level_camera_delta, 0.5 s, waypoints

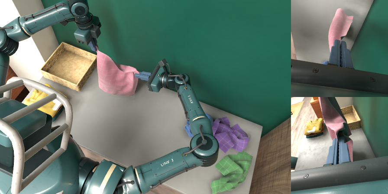R 9 871 590, -84 35 41, 43 0 90, 2. L -176 776 657, 12 99 -5, 39 -1 92, 2. Base. Camera 1911, 4 88 48, 100 -5 0

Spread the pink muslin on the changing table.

R505489500494497488498 L495509507500500501498
